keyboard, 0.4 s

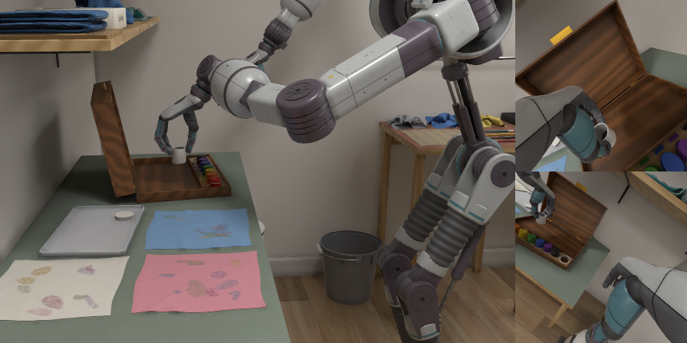R -34 343 2138, 1 100 0, -98 1 -19, 62, tips 21 2 153, 21 114 155, 8 55 93. L -239 428 1680, 0 100 0, 99 0 11, 34, tips 21 -29 153, 30 -83 155, 6 -82 154. Base. Camera 553, 0 29 96, 100 0 0

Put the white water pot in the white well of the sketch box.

L> d15 f1 w94 q1 x15
